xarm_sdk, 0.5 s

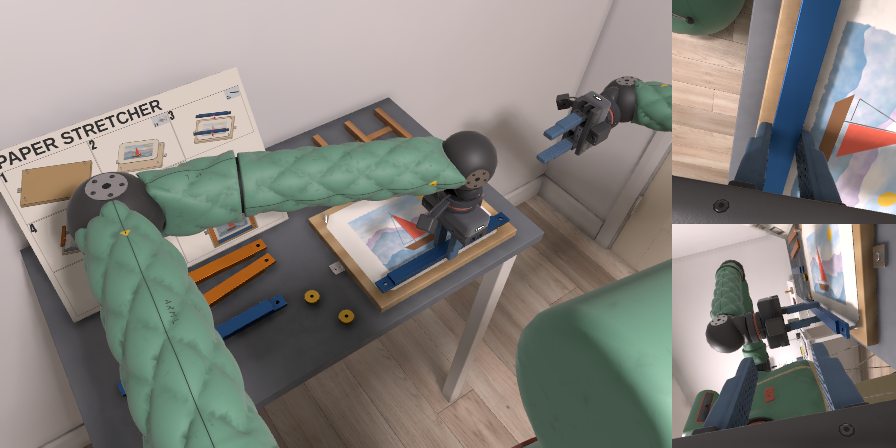R 591 -476 939, -11 99 -9, 1 -9 -100, 50. L 530 -222 850, 0 0 -100, 99 11 0, 23. Base. Camera 70 242 1640, 57 -30 -76, -46 -89 1
right.set_servo_cartesian([590.7, -476.2, 938.6, -95.2, 0.1, 6.2])
right.set_gripper_position(386)
left.set_servo_cartesian([530.1, -222.1, 850.3, -179.8, 0.2, 96.1])
left.set_gripper_position(180)
base.move(0.0, 0.0, 0.0)

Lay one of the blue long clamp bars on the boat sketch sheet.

right.set_servo_cartesian([590.8, -476.1, 938.6, -95.1, 0.1, 6.2])
left.set_servo_cartesian([530.4, -222.6, 835.3, -179.9, -0.1, 96.5])
left.set_gripper_position(1)
base.move(0.0, 0.1, 0.0)
